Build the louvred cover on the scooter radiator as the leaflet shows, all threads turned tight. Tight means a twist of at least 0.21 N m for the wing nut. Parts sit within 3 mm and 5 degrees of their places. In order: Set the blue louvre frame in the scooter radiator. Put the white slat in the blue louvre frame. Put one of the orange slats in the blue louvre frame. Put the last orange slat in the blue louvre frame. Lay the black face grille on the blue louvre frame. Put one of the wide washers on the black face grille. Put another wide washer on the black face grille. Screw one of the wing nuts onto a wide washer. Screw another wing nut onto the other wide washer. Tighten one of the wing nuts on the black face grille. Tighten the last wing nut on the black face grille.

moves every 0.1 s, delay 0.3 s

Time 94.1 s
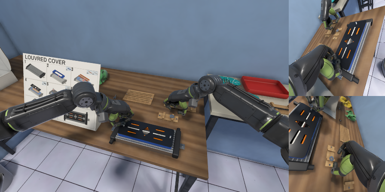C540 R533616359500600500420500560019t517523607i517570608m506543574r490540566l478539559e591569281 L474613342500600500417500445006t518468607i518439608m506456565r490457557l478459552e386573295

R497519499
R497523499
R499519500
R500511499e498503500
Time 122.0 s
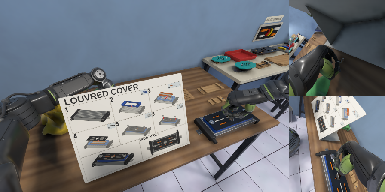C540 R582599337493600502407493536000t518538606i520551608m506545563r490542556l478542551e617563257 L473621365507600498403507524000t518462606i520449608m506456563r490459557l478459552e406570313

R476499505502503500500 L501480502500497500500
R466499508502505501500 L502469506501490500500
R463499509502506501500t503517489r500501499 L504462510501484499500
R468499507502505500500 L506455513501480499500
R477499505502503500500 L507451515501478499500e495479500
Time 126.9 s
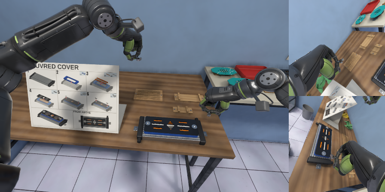C540 R562599342493600507411491544000t518538606i520551608m506545563r490543556l478542551e613565262 L487553376505598517451518415000t517462606i519449608m506455563r490457556l478458551e408537315

hold
R494506498 L502509493500497500500
R486515498 L502520487499495500500
R480522498 L503532482498492501500
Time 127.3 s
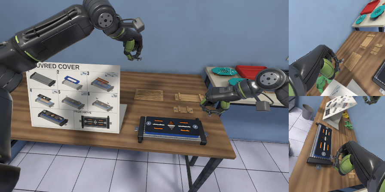C540 R563599342493600507411491544000t518538606i520551608m506545563r490543556l478542551e613565262 L487553376505598517451518415000t517462606i519449608m506455563r490457556l478458551e408537315

R478524498 L505539478498490501500
R483521498 L507542476498489501500
R490517498 L506544475498489501500
R495509499 L507544475498489501500e506512505
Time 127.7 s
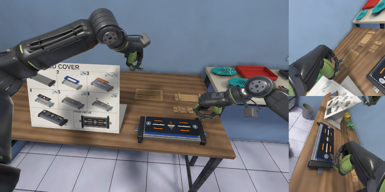C540 R555608342493600507411491544000t518538606i520551608m506545563r490543556l478542551e611569263 L489566369503599516460516410000t517462606i519449608m506455563r490457556l478458551e407541315

R498502499 L506543475498488501500e509511506
L506543475498488501500
L507544475497488501500
L506542476497488501500
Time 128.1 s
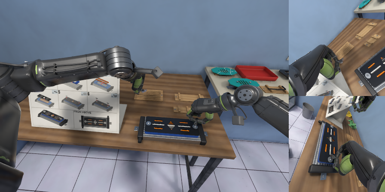C540 R552613342493600507411491544000t518538606i520551608m506545563r490543556l478542551e610572263 L492585359500599514477513404000t517462606i519449608m506455563r490457556l478458551e410547317

L505541478498489501500
L504534482499492500500
R500499499 L503524488499496500500
L501512494e505504501
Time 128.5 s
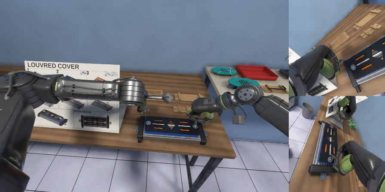C540 R552612342493600507411491544000t518538606i520551608m506545563r490543556l478542551e610572263 L494604349497599510494510401000t517462606i519449608m506455563r490457556l478458551e417555321

hold
hold
L500499499500500500500
hold
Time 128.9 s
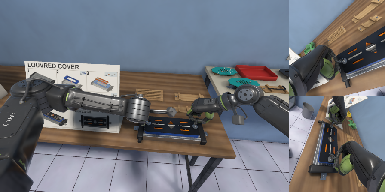C540 R552613342493600507411491544000t518538606i520551608m506545563r490543556l478542551e610572263 L495612346497599509497509400000t517462606i519449608m506455563r490457556l478458551e420559321

hold
R501500498 L501499499
R502501497501500500500 L503499500
R502501497 L504499500
R502501498 L504499500
R500502499 L502500500
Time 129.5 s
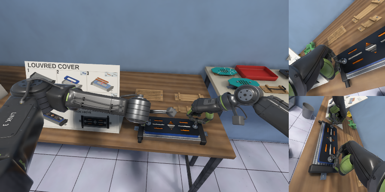C540 R553613342493600507411491544000t518538606i520551608m506545563r490543556l478542551e611572262 L496612346497599509497509400000t517462606i519449608m506455563r490457556l478458551e420559322

R499502500 L500502500
R499501501 L499501500
R499500500
L499499500501499500500
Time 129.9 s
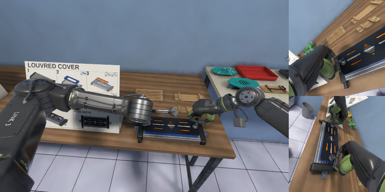C540 R553614341493599508411490544000t518538606i520551608m506545563r490543556l478542551e611573262 L497612347496599509497509400000t517462606i519449608m506455563r490457556l478458551e421560322

hold
hold
R500500500 L498500501
R499501501500501501500 L498502502499500499500
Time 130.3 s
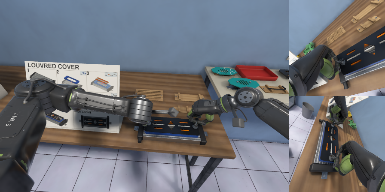C540 R553615342493599508411490544000t518538606i520551608m506545563r490543556l478542551e611573262 L497612347496599510498510401000t518462606i519450608m506455563r490457556l478458551e422560322

R499501501
R499501500500500500500 L498501501500500500500
R499500499 L499501501
L499502501
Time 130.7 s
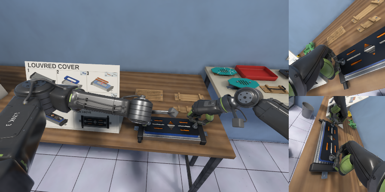C540 R553615342492599508411490545000t518538606i520551608m506545563r490543556l478542551e610573263 L497613347497600509498509400000t518463606i519450608m506456563r490457556l478458551e421560322

R498501498 L500502501
L500503501
R498502497 L501503501
R498502497500501500500 L501503501500501500500
R499502497500508500500 L501503501500507500500
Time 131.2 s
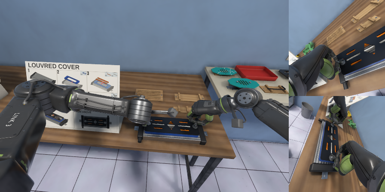C540 R553616342493599508411490545000t518538606i520551608m506545563r490543556l478542551e610574263 L497613348497600510497509400000t518463606i519450607m506456563r490457556l478458551e421560322

R500502496499517500500e509495490 L502503502500514500500
R501502495499527500500 L503502502500523500500
R502502494499534500500e510501485 L503502502500529499500
R501503494500538500500e502519487 L504502502500533499500e475493489
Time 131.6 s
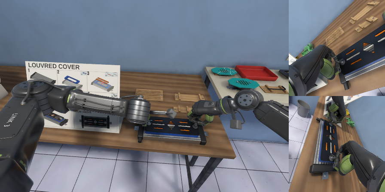C540 R554616342494599509418490556000t518538606i520551608m506545563r490543556l478542551e613573261 L497613348498599510487510401000t518463606i519450607m506456563r490457556l478458551e418560321

R501502493500543500500e494529493 L505502502500536499500e477491489
R501502493500546501500 L505502501500538499500e483491491
R500501494501543501500 L505502500500536499500e490488495
R499501494501539501500 L506501499500533498500e497486499
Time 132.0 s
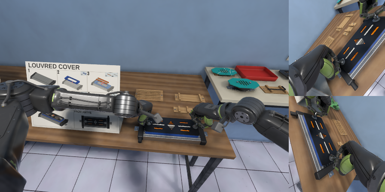C540 R556616341500600510460491591000t518538606i519551608m506545563r490543556l478542551e614578256 L499614349503600509443509418000t518463606i519450607m506456563r490457556l478458551e408557316

R499501494500535501500 L505501499501530498500
R499501495500532500500 L505501499501528499500
R498501495500527500500 L504500498501523499500
R498500497500517500500 L504500498500514499500
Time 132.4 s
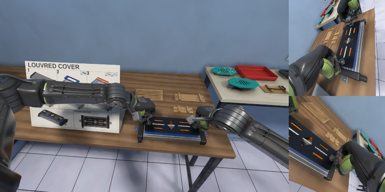C540 R556616338504600509517490598000t518538606i520551608m506545563r490543556l478542551e608584260 L500614350507600507411509456000t518463606i519450607m506456563r490457556l478458551e405552315

hold
hold
R499500499 L501500498
hold
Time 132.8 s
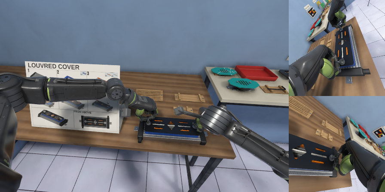C540 R556616337507599508541490590000t518538606i520551608m506545563r490543556l478542551e602586265 L501614350508600505403509476000t518463606i519450607m506456563r490457556l478458551e406552315

R499499499 L501499498
R499497499 L501497498
R499496499 L501496498
R499495499 L501495498
R499494499 L501494498
hold
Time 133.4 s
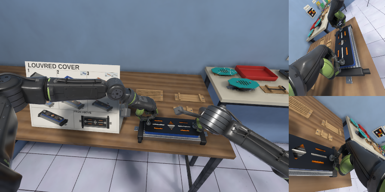C540 R556616337507600507541491591000t518538606i520551608m506545563r490543556l478542551e602586265 L501614350508600505403509476000t518463606i519450608m506456563r490457556l478458551e406552315

R499494499
hold
hold
Rt502509495i502491494 Lt502491495i502509494
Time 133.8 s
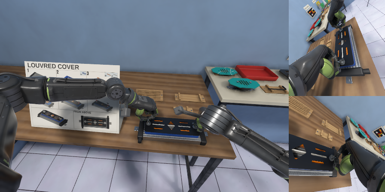C540 R556616337507600507541491591000t518538606i520551609m506545563r490543556l478542551e602586264 L501614349508600505403509476000t518462607i519450608m506456563r490457556l478458551e405552314

R498494499500500501500t500499500i500499500 L501495497t500501500i500501500
R498495499499500501500t500498500i500502500 L501495496500500501500t500502500i500498501
R498497498499500502500t500495500i500504500 L500497495499501502500t500504500i499496500
R499500498498500503500t500490500i499513499m500500502r500499502l500499501 L499501494498501504500t500509499i498486499m500500502r500501502l500501501
R499501499497500503500t499488500i498520497m500499507r500498506l501498505 L499503494497500505500t500514500i498482499m500503504r500500504l501502505
R499502499496500503500t500491501i498516498m500498508r500498506l500499503 L499502494497500505500t500509500m500501509r500501504l500501503
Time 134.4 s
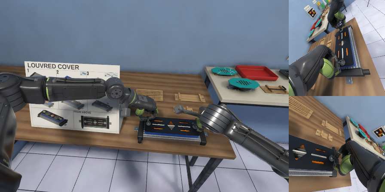C540 R556615337506600506541492591000t517537607i519553610m506545563r490543556l478542551e602586265 L501612349508600505403509476000t517465607i519449609m506456563r490457556l478458551e406551315

R498502498496500503500t500496500i499506499m500499507r500497504l501499505 L499501493497499504500t500503500m500501507l501502503
R498501494498498502500m500500505r500500504l501499504 L497501491498495502500m500499506r500503504l501502503
R500500490499496501500i500498500 L496500489499490501500m500499503e495492497
R501500489500495500500r500501503l500499502 L495499488500488501500m500499502r500502503
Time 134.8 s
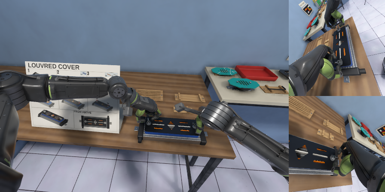C540 R555616337501600501542498591018t517525607i517572607m506543570r490541561l478540555e601586265 L501614346502600501403502476017t517477607i517431608m507458569r490458560l478460555e408550316

R501499489500495500500m500500501r500500502 L494499488500488501500r500500502l500500501
R500499490500495500500l500500501 L493499490500488500500m500500501
R499499490500495500500i500498500 L493499492500488500500l500499501
R496499490500495500500 L492499493500487501500r500499501
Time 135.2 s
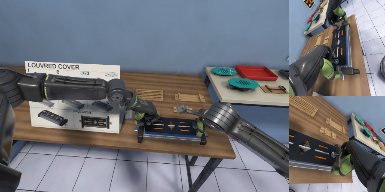C540 R554616333500600500536500593017t517524607i517570607m506543574r490540565l479539559e604587263 L499614342500600500407500463017t517476607i517430608m506456573r490461564l479462558e405547315

R495498492500493500500 L492499494500485501500i500503499l500499501
R500493496500480500500i501496500 L498494495499476502500i500505499e504510503
R505488502500465500500i501495499 L505488498499464502500e516509511
R501488510500455500500 L507489507500456501500i500504499e531502517
